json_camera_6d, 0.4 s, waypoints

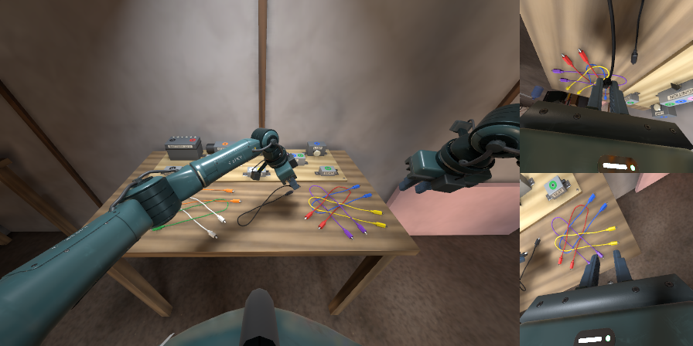R 383 35 436, 11 46 88, 97 16 -20, 26. L 118 38 601, 50 62 60, -18 -61 78, 13. Base. Head 0 38. Camera 511, 0 -79 -62
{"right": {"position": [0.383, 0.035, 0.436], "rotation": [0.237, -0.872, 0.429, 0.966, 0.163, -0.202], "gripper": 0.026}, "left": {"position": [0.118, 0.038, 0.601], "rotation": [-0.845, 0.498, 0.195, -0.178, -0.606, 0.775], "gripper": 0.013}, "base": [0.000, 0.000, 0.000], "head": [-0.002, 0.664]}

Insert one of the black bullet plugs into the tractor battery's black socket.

{"right": {"position": [0.384, 0.036, 0.436], "rotation": [0.237, -0.872, 0.429, 0.966, 0.163, -0.202], "gripper": 0.026}, "left": {"position": [0.091, -0.006, 0.527], "rotation": [-0.943, 0.106, 0.316, 0.192, -0.601, 0.776], "gripper": 0.000}, "base": [0.000, 0.000, 0.000], "head": [-0.001, 0.664]}
